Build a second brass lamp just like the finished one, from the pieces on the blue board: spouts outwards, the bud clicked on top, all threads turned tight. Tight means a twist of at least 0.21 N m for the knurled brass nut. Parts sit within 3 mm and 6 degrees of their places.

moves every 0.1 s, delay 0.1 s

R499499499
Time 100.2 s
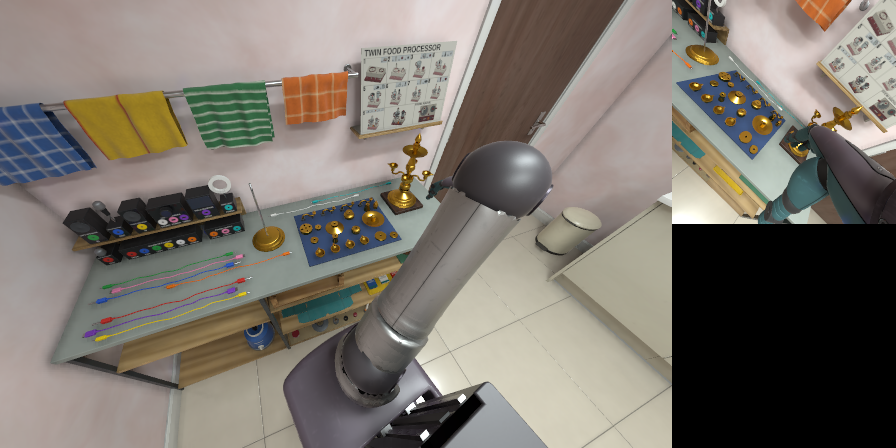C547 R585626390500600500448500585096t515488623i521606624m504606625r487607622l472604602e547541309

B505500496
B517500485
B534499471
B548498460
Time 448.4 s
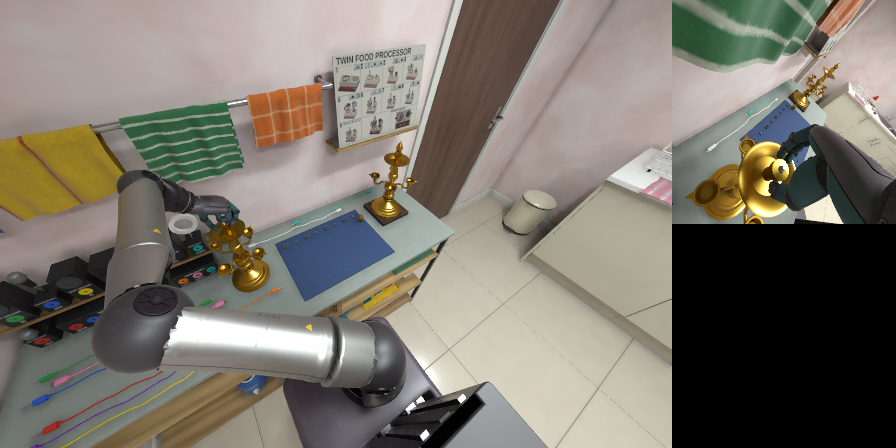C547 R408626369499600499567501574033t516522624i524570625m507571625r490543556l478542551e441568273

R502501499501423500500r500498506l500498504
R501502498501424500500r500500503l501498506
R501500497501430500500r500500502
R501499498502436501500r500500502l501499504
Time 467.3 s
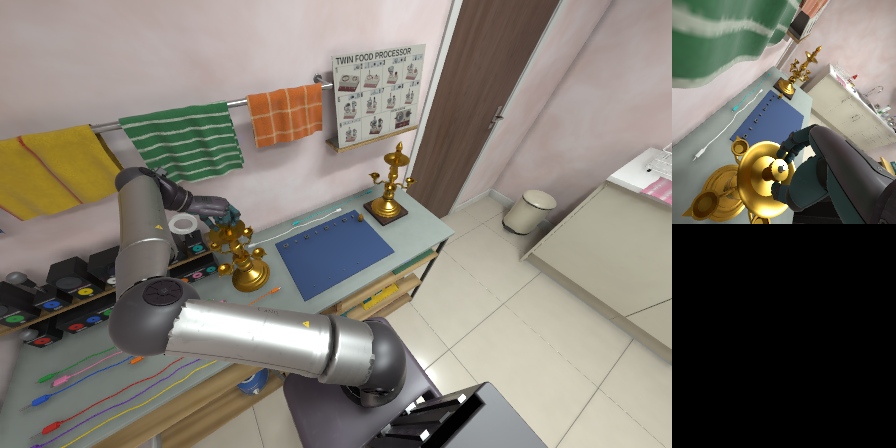C547 R409627368501600500586500551037t513521624i524573625m507573625r490542558l478541552e437575280

Rt501500500
R502497499r500500504l501499503
R502490500t501501500r500500502
R502480500r500500502l501499503
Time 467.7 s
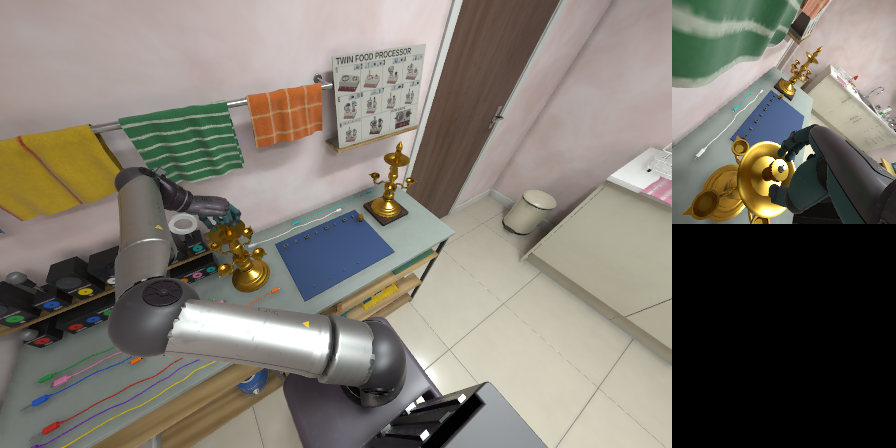C547 R409627368500600500586500551040t514519624i523574625m507574625r490541564l478539557e437575279

R506468503500499500500r500500502
R513464507500497500500
R528479516500494500500r500500501l500500501e508486499
R542500525500491500500e507488495
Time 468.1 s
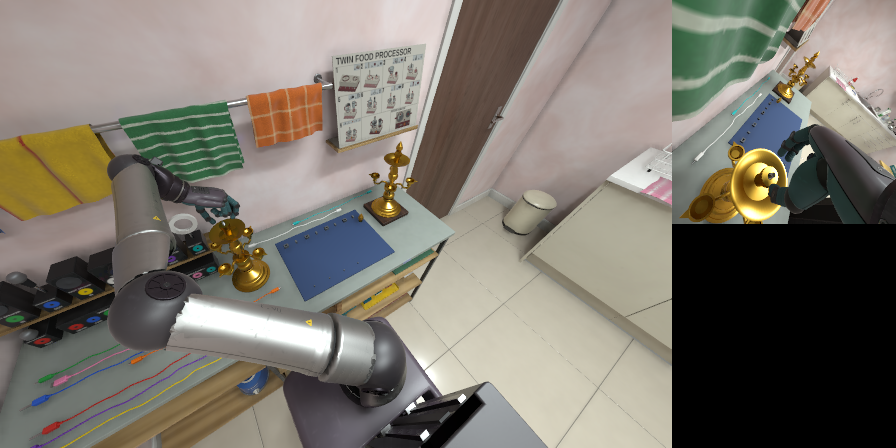C547 R411617370501600500585500553040t515519624i523574625m507574625r490541566l479539559e440571280

R552520532500489500500e506490494
R557529535501487500500e506490497
R559533536501487500500e506491502
R560534536501486500500e506492508
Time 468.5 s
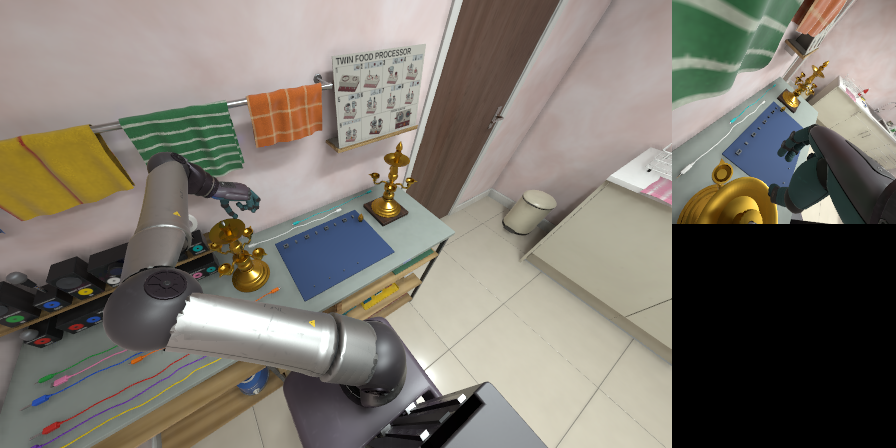C547 R425623379500600500579500562040t515519624i523574625m507574625r490540566l479539560e441568279

R560534537501486500500
R560535537501486500500
R560534537501487500500
R560535537501487499500
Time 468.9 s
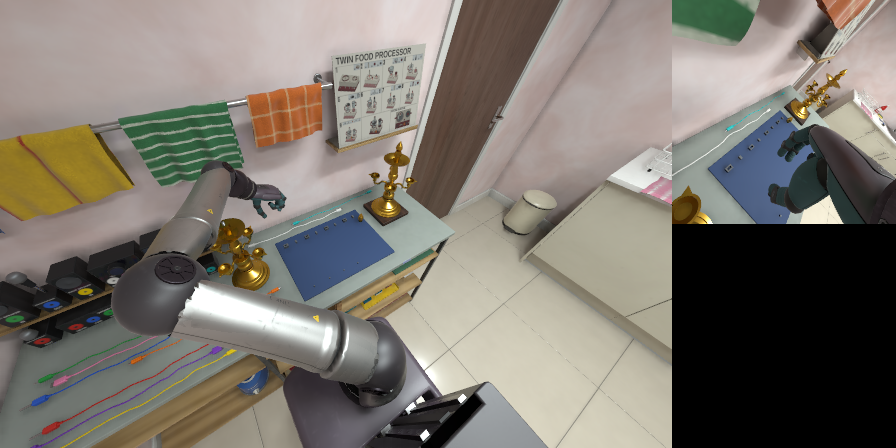C547 R442634391500600500569500573040t515519624i523574625m507574625r490540566l479539560e443565283

R560534537501487499500
R560535536501486500500
R560534536501486500500
R560534536501486500500
